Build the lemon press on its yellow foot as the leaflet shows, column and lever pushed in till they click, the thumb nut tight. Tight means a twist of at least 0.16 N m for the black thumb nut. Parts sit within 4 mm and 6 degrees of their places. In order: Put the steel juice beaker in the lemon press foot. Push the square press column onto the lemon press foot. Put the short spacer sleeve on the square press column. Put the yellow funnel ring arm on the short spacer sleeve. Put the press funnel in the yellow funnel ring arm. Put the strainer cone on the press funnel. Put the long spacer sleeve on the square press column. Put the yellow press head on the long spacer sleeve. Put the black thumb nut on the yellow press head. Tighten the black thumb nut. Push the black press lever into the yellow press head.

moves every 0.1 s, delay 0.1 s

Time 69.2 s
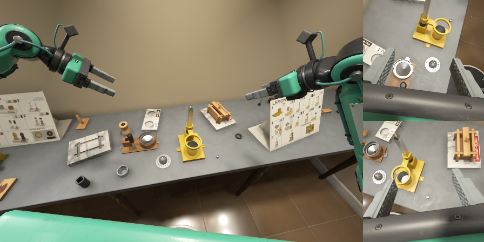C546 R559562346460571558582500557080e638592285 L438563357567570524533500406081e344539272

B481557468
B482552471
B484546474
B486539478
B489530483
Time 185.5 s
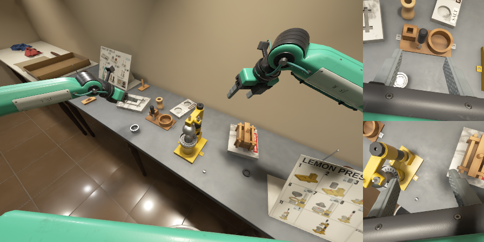C546 R554575359484589542598509517071e636554292 L435607399539572558583500444057e351548295

R531484482512486502505 L526536526500487500500
R531484482512486502500 L522538525500490500500
R530483482512485501503 L517538523500492500500
R529483482512485501500 L511531517e524516522
R527484483511487501500 L505522510501498501500e516508514
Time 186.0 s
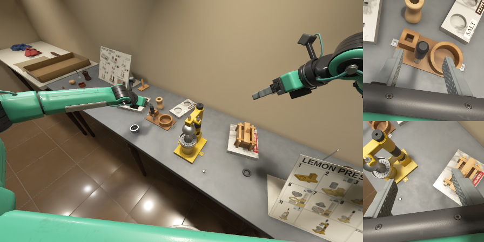C546 R570566349469578555589504545079e651557265 L447627412528572563592499461057e366556314

R522487486509490501500 L501511504e509504508
R515492490506493501500e506500475 Le504505503
R507494496503496500500e503494487
L498499500
hold
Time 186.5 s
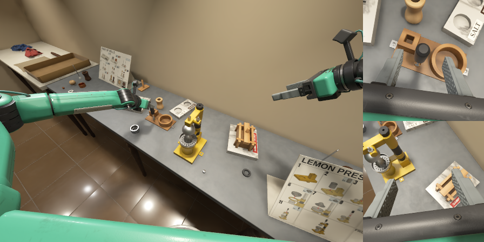C546 R579562345460571559582499557079e657556247 L448631414527572564592500461057e370559318

hold
hold
hold
R499499498
R498499498 L499498499
hold
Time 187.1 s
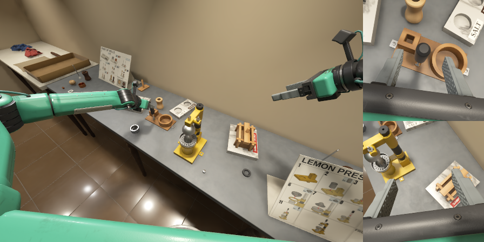C546 R579562345460571558582499557079e657556246 L448631414527572564592500461057e370559317

L499499499
hold
hold
L502506504
L504513510
L506520513
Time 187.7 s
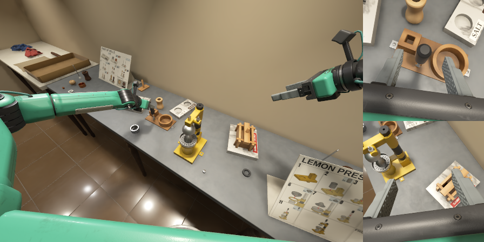C546 R579562344460571558582499557079e657556247 L449633416527572564592500461057e371559318

L506523514
L505524512
L504522509e517512511
L503519506e514510508
L501514504e511509506
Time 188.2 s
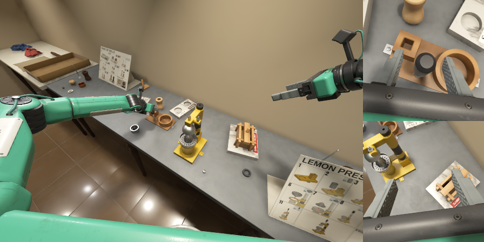C546 R579562344460571558582499557079e657556246 L452645422527572564592500461057e379566323

L500507501
L499502500
hold
L500499499500499500460
L500499498500499500460
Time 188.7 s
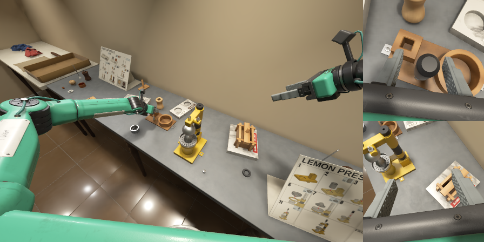C546 R579562344460571558582499557079e657556246 L452649423527572564592500461056e381568324

L500499498500500500460
L499499499500500500475
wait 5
L499500499
hold
hold
L499488499
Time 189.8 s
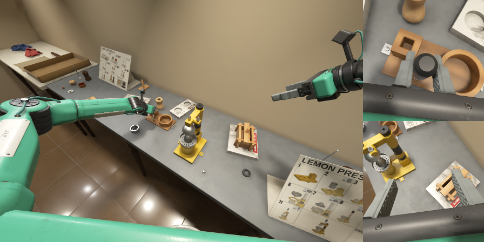C546 R579562344460571558582499557079e657556246 L452649423526572564593500462025e381569324

L500476499
L501466497500501500500e495480499
L504463492e493479497
L511463481500503499500e490481495
L517465471500504499500e488483492
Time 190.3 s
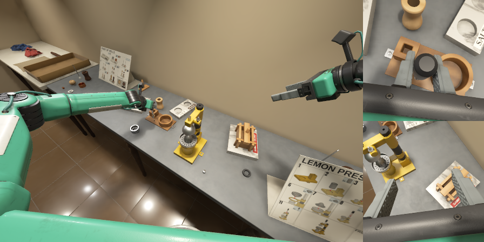C546 R579562344460571558582499557079e657556246 L453637422527572564592500461025e378562323

Re500500503 L520467464500505500500e488484492
L523466461500505500500
L524469459499506500500
L524465460499506500500
L523467459499506500500e495484495
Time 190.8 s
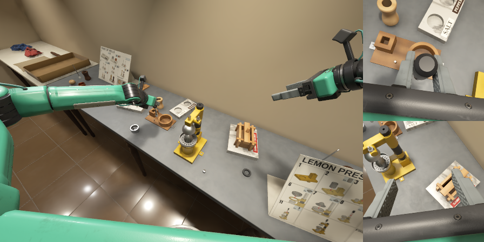C546 R579562344460571558582499557079e657555246 L463618404532572562589500454025e371553318

L523466460500505499500e497482496
L524467460500505499500
L524468459500506500500
L524466459500506500500
L524467460499506500500
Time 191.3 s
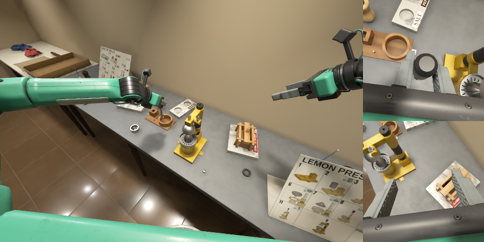C546 R579561345460571558582499557079e657555247 L475601383538572558584500445025e369545316

L524466460499506500500e506480502
L524467459500505500500e507479503
L523467459500505500500e508479503
L523467460499506499500e511480503
L524467460499506499500e513479504
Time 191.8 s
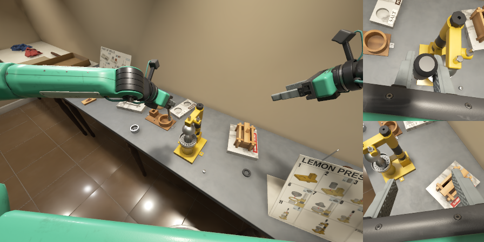C546 R579562345460571558582499557079e657556247 L487584362544572554578500437025e372535316

L524470462500505500500e516478506
L524477470500505500500
L523487480500504500500
L518499493
L512506502500501499500
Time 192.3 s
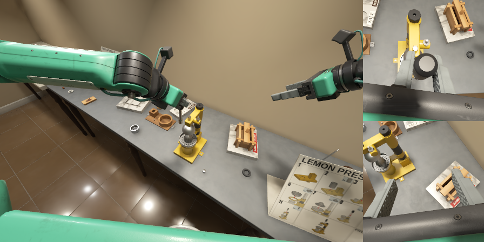C546 R579562345460571558582499557079e657556247 L500571345548572549572499431025e380525320

L506506503
hold
hold
hold
hold
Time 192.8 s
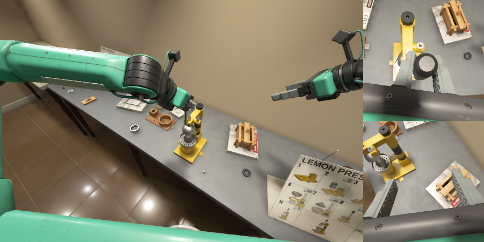C546 R579562345460571558582499557079e657556247 L504573346550572549571498430025e384526322

hold
L505501506
L512503513501500501500
L517504517e520499511
L518504518501500501500
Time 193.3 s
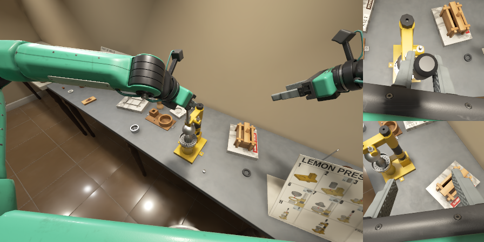C546 R579562345460571558582499557079e657556247 L507574349549572549571499430025e387527324

L518503518502500500500
L517503516502500500500
L514503514
L511504512501500500500
L506505507
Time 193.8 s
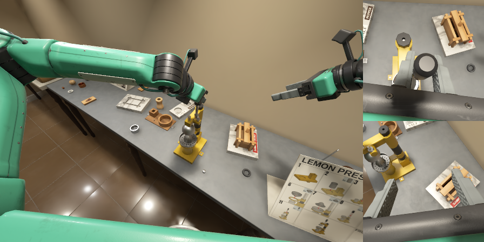C546 R579562345460571558582499557079e657556247 L517577358548572550571501430025e397527329

L501505502
L499505499
L498504498
hold
L499500499
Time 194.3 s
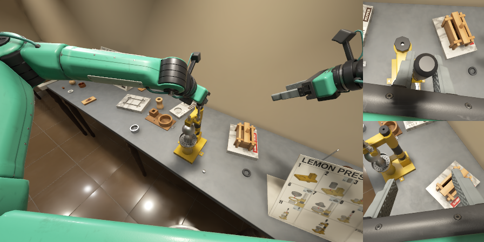C546 R578562344460571558582499557079e657556247 L519580360548571551571502430025e399530331

hold
hold
L499504499e502500501
L499510499
L499511499
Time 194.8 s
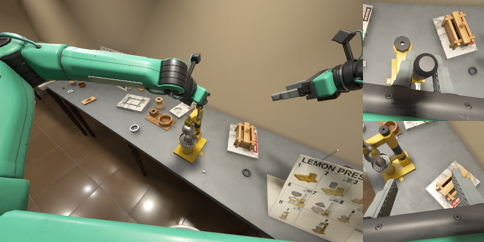C546 R578562345460571558582499557079e657556247 L519581360548571551571502430025e399530331

L498511500
hold
L499511501
hold
hold
L498507501
